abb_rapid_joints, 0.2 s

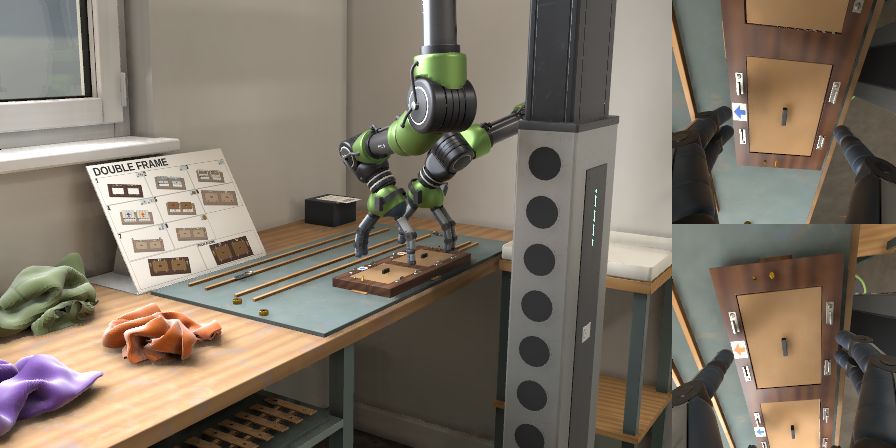R joints -58 -27 98 -42 -57 -104, 244 -86 67, 0 -5 -100, -100 0 0, 112, tips 0 -66 145, 12 64 147, -12 64 146. L joints -30 -14 90 19 -111 31, 245 90 72, 0 1 -100, -100 0 0, 112, tips 0 65 145, 12 -64 147, -12 -64 147. Torso joints 825. Base. Camera -673 1575 508, 57 -80 -21, -82 -58 0
T_ROB_R: MoveAbsJ [-57.7,-27.2,98.3,-42.2,-57.5,-104.1], vmax, fine, tool0;
T_ROB_R: g_MoveTo 112.4;
T_ROB_R: Set_thumb [0.0,-65.6,145.4];
T_ROB_R: Set_index [11.5,63.8,146.7];
T_ROB_R: Set_middle [-11.5,64.1,146.4];
T_ROB_L: MoveAbsJ [-29.6,-13.7,89.9,19.4,-111.4,31.4], vmax, fine, tool0;
T_ROB_L: g_MoveTo 111.8;
T_ROB_L: Set_thumb [0.0,65.1,145.5];
T_ROB_L: Set_index [11.5,-63.9,146.7];
T_ROB_L: Set_middle [-11.5,-63.8,146.9];
Set_torso [824.9];
Set_base [0.0,0.0,0.0];

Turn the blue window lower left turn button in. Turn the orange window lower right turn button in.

T_ROB_R: MoveAbsJ [-56.5,-28.1,99.9,-40.9,-54.8,-104.5], vmax, fine, tool0;
T_ROB_R: g_MoveTo 112.8;
T_ROB_R: Set_index [11.5,64.3,146.8];
T_ROB_R: Set_middle [-11.5,64.5,146.3];
T_ROB_L: MoveAbsJ [-29.2,-14.1,90.7,19.7,-111.6,30.7], vmax, fine, tool0;
T_ROB_L: g_MoveTo 112.3;
T_ROB_L: Set_thumb [0.0,65.4,145.4];
T_ROB_L: Set_index [11.5,-64.8,146.5];
T_ROB_L: Set_middle [-11.5,-64.8,146.7];
Set_base [-0.2,0.2,0.0];
